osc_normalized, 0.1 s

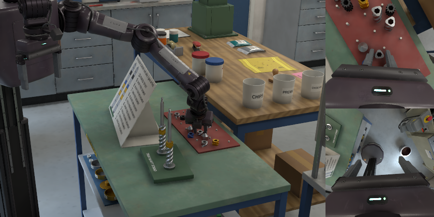R 396 -199 468, 0 0 -100, 0 -100 0, 110. L 483 551 27, -18 47 -87, 93 36 0, 34. Base. Camera 1398 -1026 924, -53 75 -40, 82 58 0

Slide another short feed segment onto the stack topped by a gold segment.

[0.000, 0.000, 0.000, 0.000, 0.000, 0.000, -1.00, 0.000, 0.000, 0.000, 0.000, 0.000, 0.000, 0.61, 0.000, 0.000, 0.000]
